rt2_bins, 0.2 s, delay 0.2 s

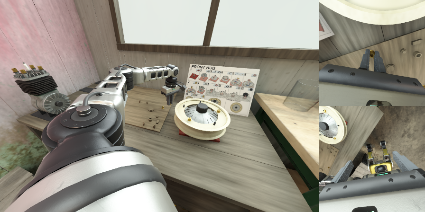R 340 25 488, 0 0 -100, 0 -100 0, 110. L 445 555 68, 0 1 -100, -99 -14 0, 13. Base. Head 60 35. Camera 85 76 451, 42 71 -57, 86 -51 0

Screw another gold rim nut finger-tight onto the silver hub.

0 128 128 128 128 128 128 0 131 111 149 127 129 156 254 128 128 128 128 128
